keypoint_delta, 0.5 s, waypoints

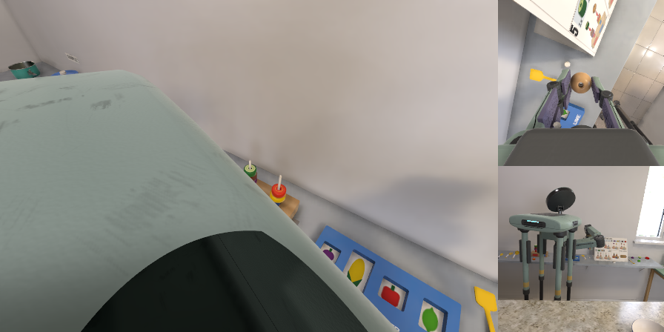R 488 401 -5, 22 97 -6, -25 0 -97, 35. Base. Camera 551, 0 70 71, 100 0 0

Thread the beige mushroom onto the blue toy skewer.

R412479591489500469508500536
